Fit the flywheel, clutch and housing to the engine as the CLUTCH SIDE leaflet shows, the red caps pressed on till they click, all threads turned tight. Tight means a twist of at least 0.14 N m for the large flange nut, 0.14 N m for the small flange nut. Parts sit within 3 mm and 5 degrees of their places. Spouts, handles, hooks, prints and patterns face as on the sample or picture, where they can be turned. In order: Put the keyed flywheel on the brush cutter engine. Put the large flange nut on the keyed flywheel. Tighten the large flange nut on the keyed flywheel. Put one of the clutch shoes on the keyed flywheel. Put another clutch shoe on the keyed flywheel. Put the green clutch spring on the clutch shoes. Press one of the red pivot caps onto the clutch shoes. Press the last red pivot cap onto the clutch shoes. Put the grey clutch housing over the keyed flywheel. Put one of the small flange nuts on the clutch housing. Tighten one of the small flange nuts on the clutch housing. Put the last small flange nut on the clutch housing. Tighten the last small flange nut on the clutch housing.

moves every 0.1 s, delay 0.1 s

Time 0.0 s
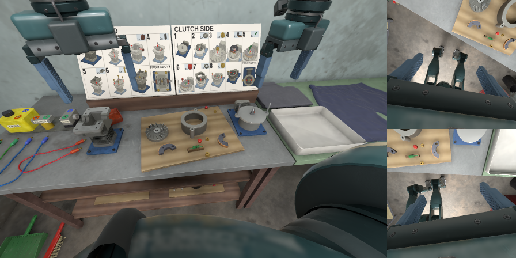C545 R555548338499600501593501538110e610500286 L457543312500600499593501538110e404500260

hold
B504499497
B514495488
B528490476
B541486466
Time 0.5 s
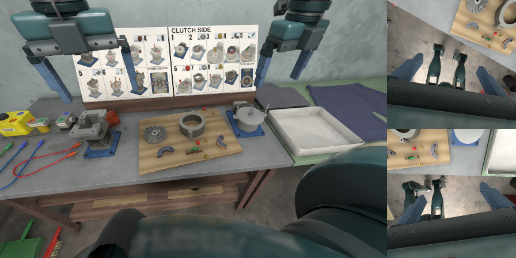C544 R555547338499600501593500538110e610500286 L457543312500600500593500538110e404500258

B550483460
B554481456
B554480454
B551482457
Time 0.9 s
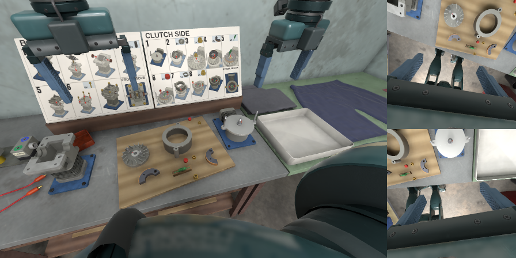C545 R555548338499600501593500538110e609500285 L457543312500600499593500538110e404500255

B544484463
B533488472
B520493482
hold
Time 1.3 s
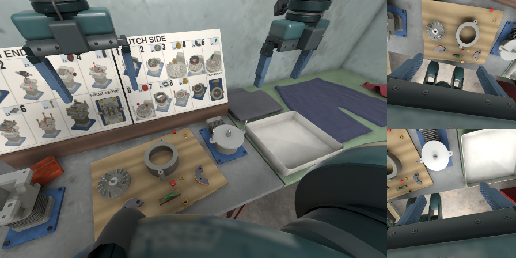C545 R555548338499600500593501538110e610500285 L457543312500600499593501538110e404500257

hold
hold
hold
hold
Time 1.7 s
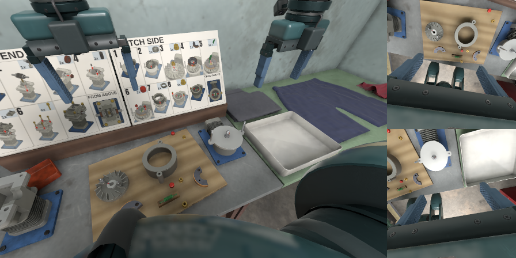C545 R555548338499600501593501538110e610500286 L457543312500600499593501538110e405500260

hold
hold
R504506498 L495501495
R509514496 L490502491
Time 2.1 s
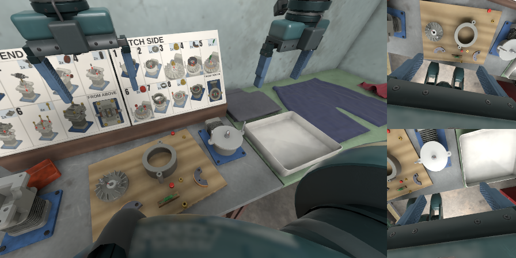C545 R555548338499600501593500538110e610500286 L457543311500600499593501538110e405500260

R517527491 L487501487
R521538487 L485501485
R516538487500499500500 L486502486
R508532489 L487502488
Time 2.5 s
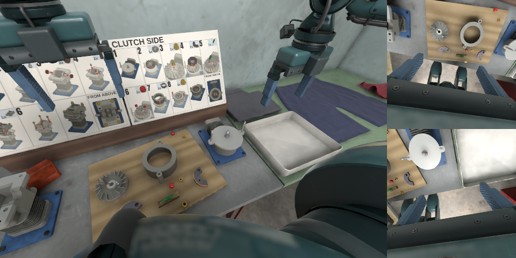C545 R563561334499600501593501538110e618512284 L451544306500600500593500538110e398501255

R505529490 L488502489
R502532489500499500500e508534498 L487502488
R491541487e504522500 L483502484
R482543485500499500500e500533509 L480502481
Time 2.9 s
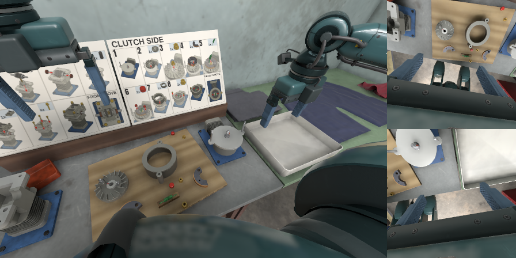C545 R564576329499600501592501539110e623529283 L445545300500600499593500538110e393503250

R480532488e495559516 L483502484
R481520493500499500500e489560518 L489502489
R482514495e487540516 L491502491
R481513495500499500500e489524513 L490501491
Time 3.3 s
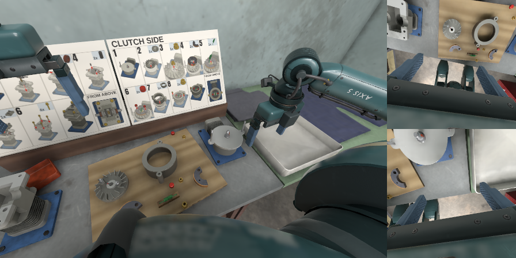C545 R556589324499600500592501540110e621549288 L439545294500600499593500538110e387505242

R476515494e487521515 L488502489
R463519492500499500500e475526526 L483502484
R450521490500498500500e464527535 L477503479
R443518489500498500500e457520539 L474504476
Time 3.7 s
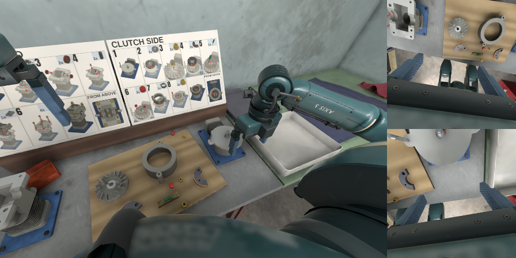C545 R542597321499600500591501541110e613561297 L432546288500600499593501538110e382507236

R443515490500498500500e454510538 L475504476
R443513491e452502536 L477503478
R442511491500498501500e448494534 L477503479
R441509491e445491530 L478503479
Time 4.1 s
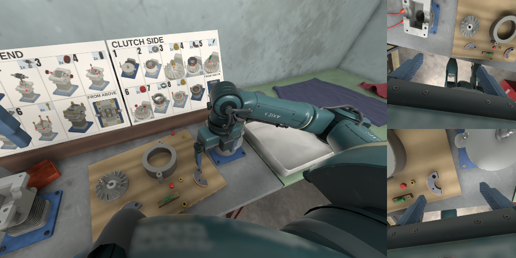C545 R516603317500600500590500543110e592566314 L421548277500600500593500538110e376513223

R441508491499498500500e441494524 L479503479
R441506491499498500500e439501516 L480503481
R441505491500498501500e439504509 L481503482
R441504491500498501500e440504503 L482502483
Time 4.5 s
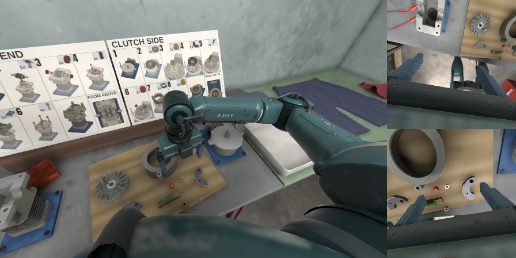C545 R490607313500600500589500546110e566564325 L412549268500600499593500538110e373519211

R441503491500498501500 L484502485
R440502490 L485502487
R440502490500498501500 L487502488
R440502490 L489502489
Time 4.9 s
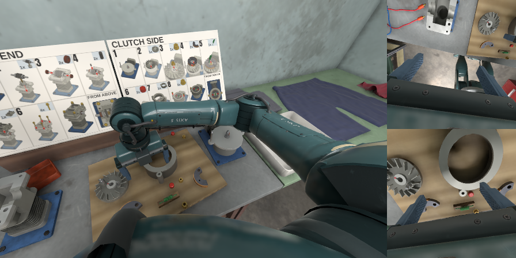C545 R463608309500600500588500548110e539565324 L405550262500600499593500538110e372524202

R441503489500498501500 L491501491
R445507488 L492501493
R454509490499498501500 L494501495
R473510495 L496501496
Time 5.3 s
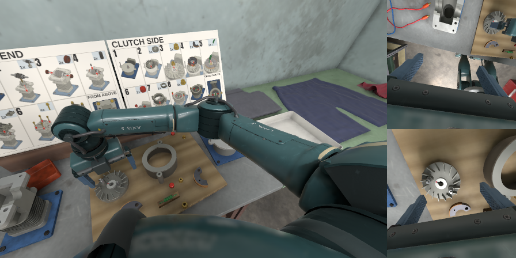C545 R438610304500600500586500550110e515562316 L401551258500600499593500538110e372528197

R490509498
R498505500
hold
hold
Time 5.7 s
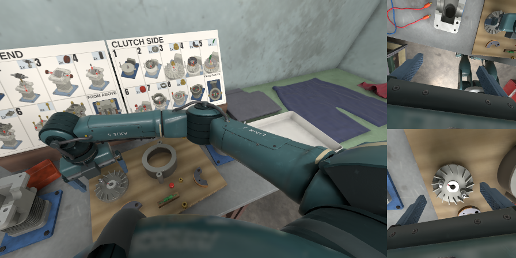C545 R433613303499600500586501551110e508562312 L400551257500600499593501538110e371528196

R500500500500500500500
R501503500
R502511500e502509498
R503518500499500500500
R502521500
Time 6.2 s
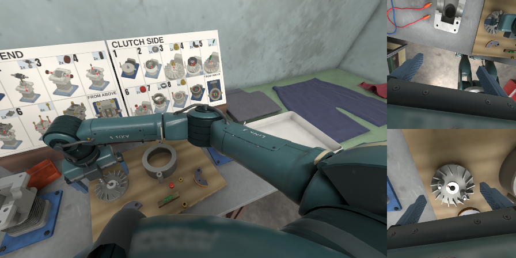C545 R434616303500600499586501551110e509564311 L400551257500600499593501538110e371529196

R501521500
R500517500
R500511500
R500506500
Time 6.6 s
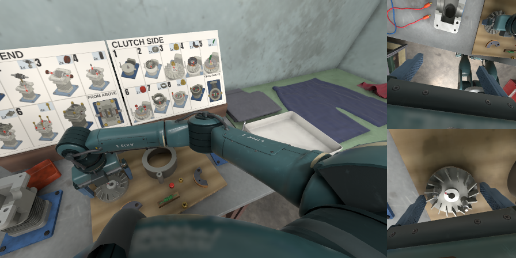C545 R434624303500600499586501551110e509568310 L400551257500600499593501538110e372529196

R500503500
hold
hold
R500500500500500500460
R500500500500500500460
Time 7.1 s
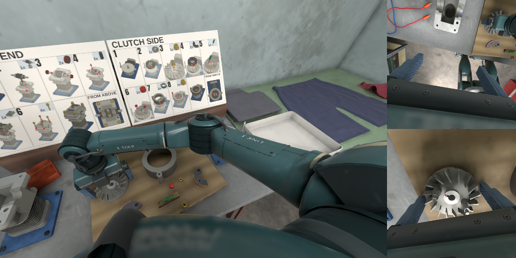C545 R434626303500600499586501551110e509568310 L400551257500600499593501538110e372529196

R500500500500500500460
R500500500500500500460
R500500500500500500490
R500500500500500500490
R500500500500500500490
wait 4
R501496500
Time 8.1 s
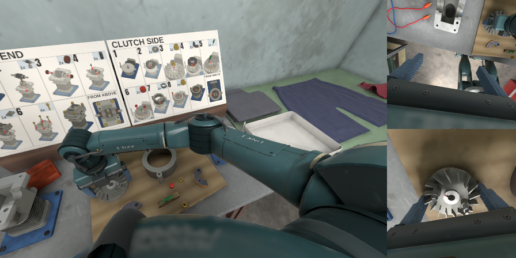C545 R434626303500600499586501551099e509568310 L400551257500600499593501538110e372529196

R502490501500501500500
R509476504500508500500
R520463508500515500500
R534460515500525500500
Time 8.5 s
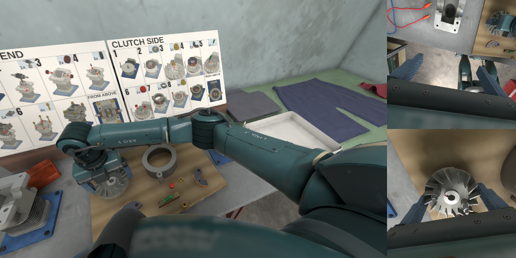C545 R438618304500600499590501544099e511567312 L400551257500600499593500538110e372529196

R545464519499533500500
R551469522499538500500e547490524
R553474523499540499500e551481523
R555477523499541499500e555476520
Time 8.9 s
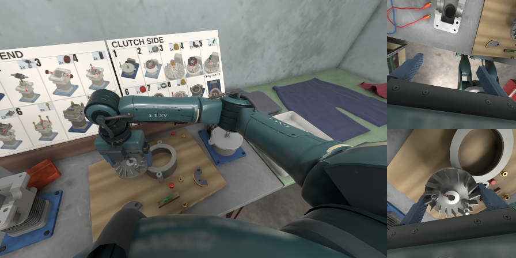C545 R457603313499600499600501495099e528562322 L400551257500600499593500538110e372528196

R556479524500541500500e556477514
R556481524500542500500e556484507
R556483524499543499500e555491501
R557485525499543499500e556494496
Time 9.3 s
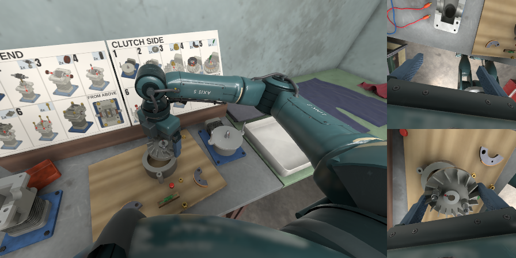C545 R481594323498600499577501436099e553554329 L400551257500600499593501538110e371529196

R558487525500543499500e556493492
R558490525500543500500
R557493525500543500500
R557498525500544499500
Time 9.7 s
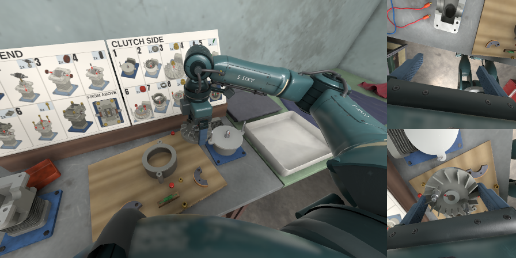C545 R507589334498600500522500402099e578550325 L400551257500600499593500538110e371528196

R556503524500543499500
R550513522500538499500
R541521518500531499500
R525520510500518500500
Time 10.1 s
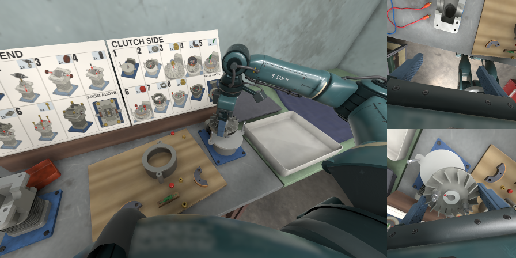C545 R531593345500600500461500408099e597550316 L400550257500600499593501538110e371528196

R509514504500506500500
hold
R499501500
hold
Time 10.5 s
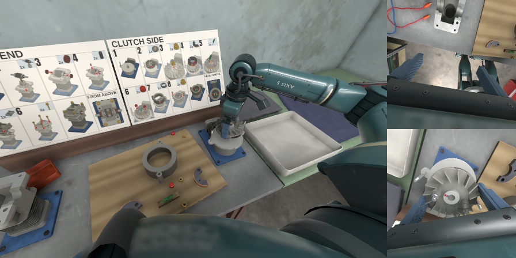C545 R535598346500600500451499413099e601551312 L400551257500600499593501538110e372528196

hold
hold
hold
R499499499
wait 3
R500502501
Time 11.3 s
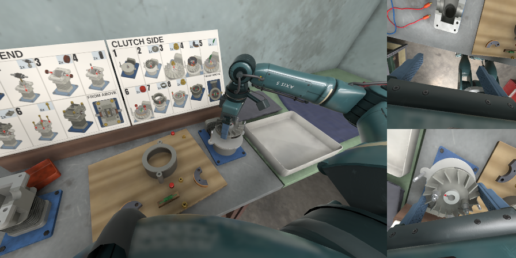C545 R535598346500600500452500413099e601551312 L400551257500600499593501538110e372528196

R500506501
R500509500
R500510500
R500510500
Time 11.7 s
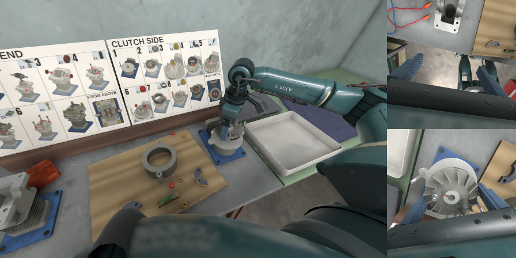C545 R535601346500600500452500413099e601552312 L400551257500600499593501538110e371528196

R500509500
R500508500
R500507500
R500507500
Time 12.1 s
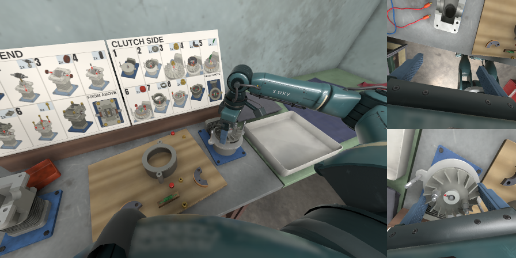C545 R535606347500600500452500413099e601553312 L400551257500600499593501538110e371528196

R500506500
hold
hold
R500501499500500500510
R500501499500500500509
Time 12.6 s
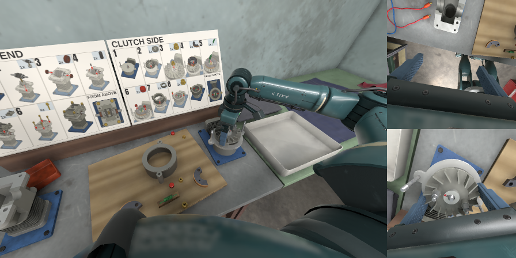C545 R535608347500600500452500413099e601554312 L400551257500600499593501538110e372528196

R500501500
hold
hold
R500496500
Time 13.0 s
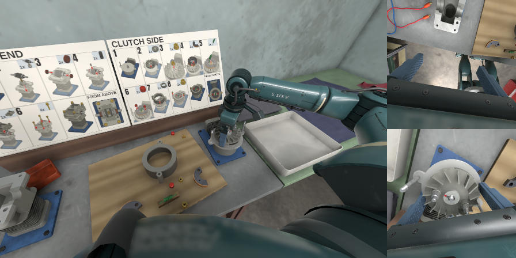C545 R535608347500600500452500413108e601554312 L400551257500600499593501538110e371528196

R500491500
R500481500
R498472497
R489467484500502500500
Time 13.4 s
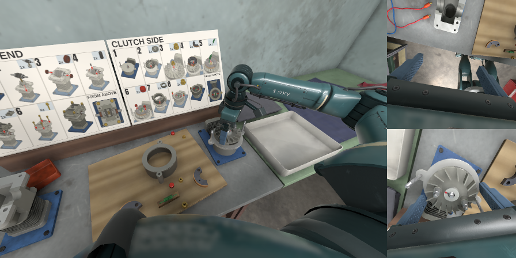C545 R535603347500600500452500413108e601553312 L400551257500600499593501538110e371528196

R479470469500504500500e491491508
R472484458500506500500e487495510
R468500452500507500460
R467511451500507500460 L500500500
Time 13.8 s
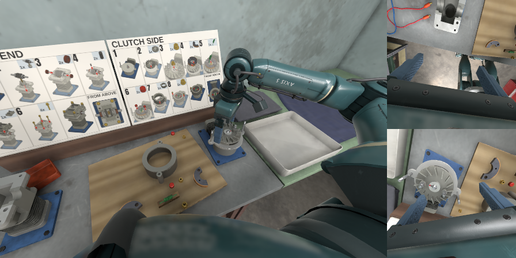C545 R526592335500600500447500415108e598550315 L400551257500600499593501538110e372528196

R468517452499506500460
R468520453499506500460
R469523454500507500460
R470526455500506500460
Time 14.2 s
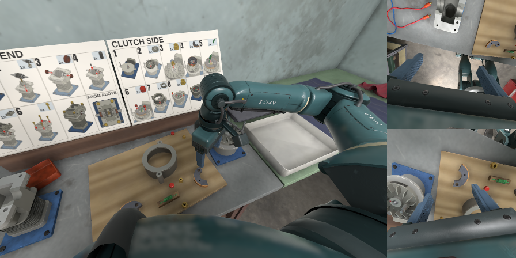C545 R512599313500600500439500421075e585556321 L400551257500600499593501538110e371528196

R471528456499506501460
R473530461499506501462
R477530467500504500500
R486523480500503500500
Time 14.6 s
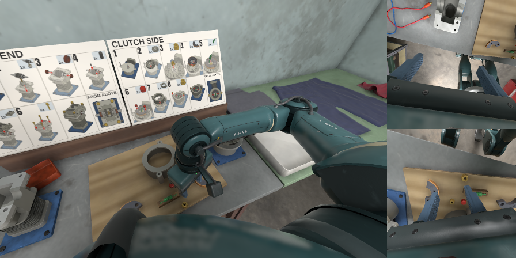C545 R499611294500600500432500427047e567567324 L400551257500600499593501538110e372528196

R495514492
R499506498
hold
hold
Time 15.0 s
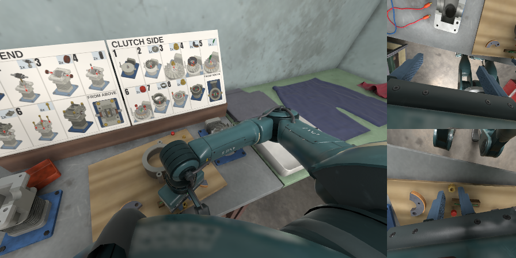C545 R495618288501600500430500429027e561573322 L400551257500600499593501538110e371528196

hold
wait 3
R501500501
hold
hold
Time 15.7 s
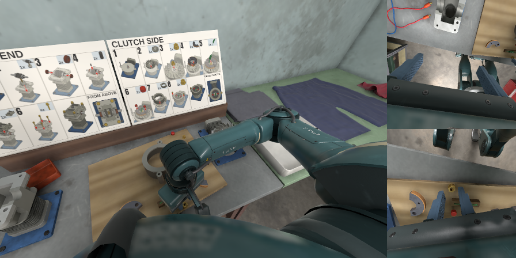C545 R495618289501600500430500429027e561572322 L400551257500600499593501538110e372528196

hold
R499504500500505501500
R499509500500509501500
R500511500500507500500
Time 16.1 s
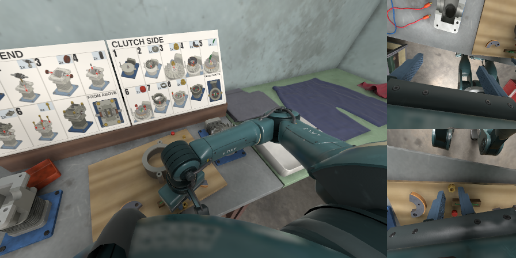C545 R495620289500600500426500432027e562573322 L400551257500600499593501538110e372528196

R500511499
R500509500
R500506500
hold
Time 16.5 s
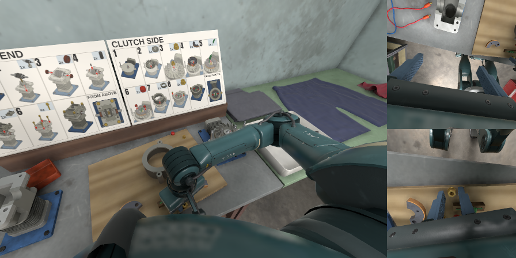C545 R495624289500600500423500436027e562575321 L400551257500600499593501538110e372528196

hold
R500500500500500500473
hold
hold
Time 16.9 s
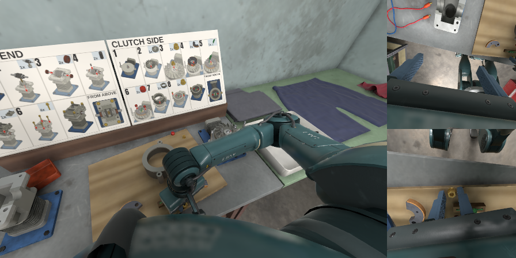C545 R495624289500600500424500436020e562576321 L400551257500600499593501538110e372528196

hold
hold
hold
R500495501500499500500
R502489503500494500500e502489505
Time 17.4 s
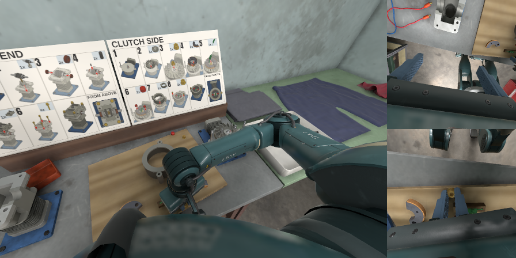C545 R495624289500600500424500435014e562576321 L400551257500600499593501538110e372528196

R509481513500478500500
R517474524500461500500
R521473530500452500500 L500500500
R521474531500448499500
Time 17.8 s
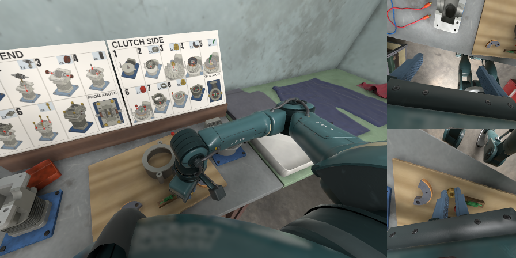C545 R500615296499600500457500410014e568567324 L400551257500600499593501538110e372529196

R521477531500448499500e530463500
R521479531500449499500e531465497
R521480530500450499500
R521481530500449500500
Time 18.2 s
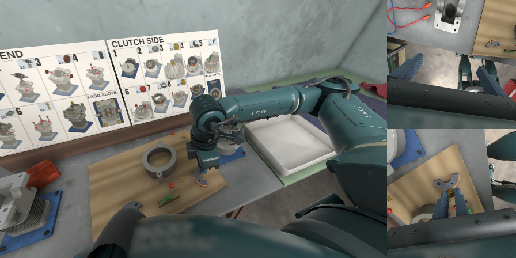C545 R510604310500600500533500406013e582551323 L400551257500600499593500538110e372528196

R520482531499449500500
R520483531500449499500
R520485530500449499500
R520486530500449500500
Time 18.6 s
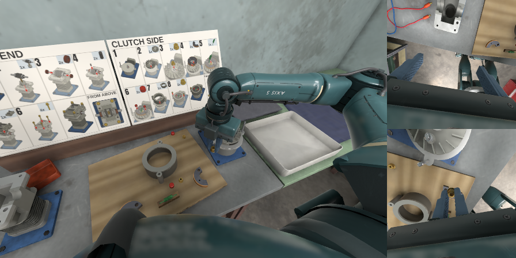C545 R519596323500600500589500455013e593546319 L400551257500600499593501538110e372528196

R521488531500450500500
R521491531500450500500
R520494530500449500500e508494494
R519503529500450500500
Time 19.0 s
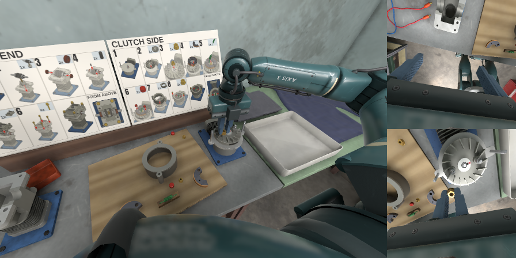C545 R528591337499600499595501530013e599544315 L400551257500600499593501538110e371529196

R519512528501453500500
R512515518501469500500
R505513507500487500500
R501508501500496500500
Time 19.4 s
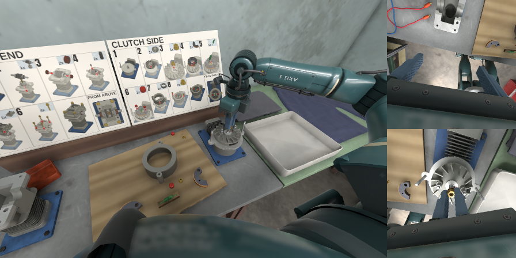C545 R535596347499600500565501576013e602544313 L400551257500600499593501538110e371529196

hold
hold
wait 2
R499502500
R499504500
